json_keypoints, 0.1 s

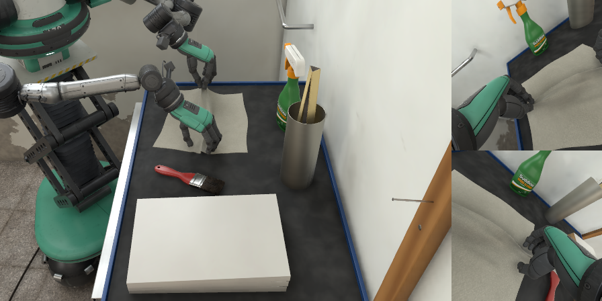R 610 89 15, 4 -3 -100, 80 60 2, 36, tips 15 21 124, 21 72 125, 4 73 125, -13 73 121, -28 75 109. L 464 243 54, 9 -2 -100, -70 -71 -5, 0, tips 15 -40 125, 24 -50 126, 3 -49 125, -12 -47 122, -27 -49 110. Camera 1230 -458 761, -51 53 -68, 72 70 0
{"right": {"points": [604.9, 93.2, 135.0, 587.7, 72.4, 14.8, 632.7, 106.2, 15.7], "thumb": [14.6, 21.1, 124.2], "index": [21.2, 72.0, 125.4], "middle": [4.0, 72.8, 125.0], "ring": [-12.6, 72.9, 121.4], "little": [-27.7, 74.9, 109.0]}, "left": {"points": [452.7, 244.9, 173.2, 456.7, 235.5, 53.2, 470.8, 249.7, 54.2], "thumb": [15.5, -39.6, 125.1], "index": [23.8, -49.7, 125.5], "middle": [3.4, -48.9, 125.2], "ring": [-12.5, -47.0, 122.0], "little": [-27.2, -49.1, 109.5]}}

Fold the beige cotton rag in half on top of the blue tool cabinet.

{"right": {"points": [604.5, 92.5, 132.8, 587.9, 72.2, 12.5, 631.6, 105.0, 13.4], "thumb": [14.7, 23.6, 124.2], "index": [21.2, 69.6, 125.4], "middle": [4.0, 70.3, 125.0], "ring": [-12.6, 70.5, 121.4], "little": [-27.7, 72.4, 109.0]}, "left": {"points": [453.3, 245.1, 172.8, 457.2, 235.6, 52.9, 471.3, 249.8, 53.9], "thumb": [16.8, -57.5, 117.9], "index": [20.4, -38.7, 120.8], "middle": [4.1, -44.2, 122.8], "ring": [-12.4, -47.6, 121.9], "little": [-28.0, -49.9, 109.5]}}
